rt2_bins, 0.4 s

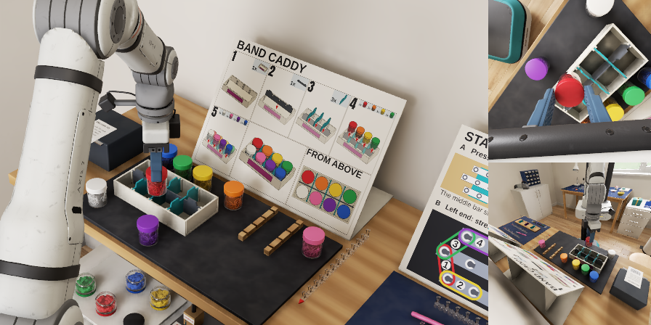R 602 30 139, 0 1 -100, 94 35 0, 41. Camera -441 -355 954, 80 16 -58, 23 -97 5

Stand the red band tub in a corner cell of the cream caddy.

0 128 90 120 128 128 128 182
